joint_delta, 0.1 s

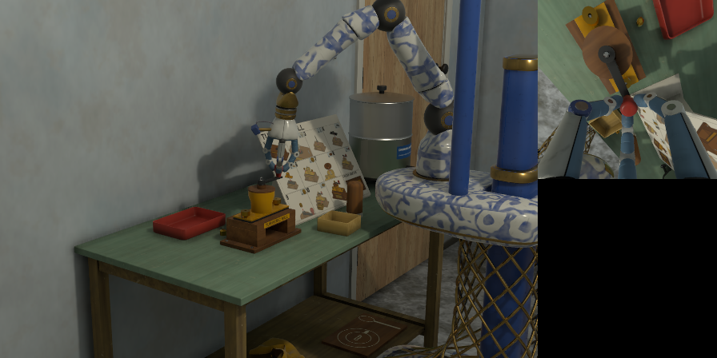R joints -41 25 1 106 -6 44 102, 421 301 197, 12 2 -99, 55 -83 5, 18, tips 0 -16 145, 15 10 146, -14 9 146. Torso joints 528. Base. Camera -855 2074 750, 57 -78 -26, -80 -60 0

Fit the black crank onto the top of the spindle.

R517507514490494500438485t502519490i467480473m528488480 B500500500
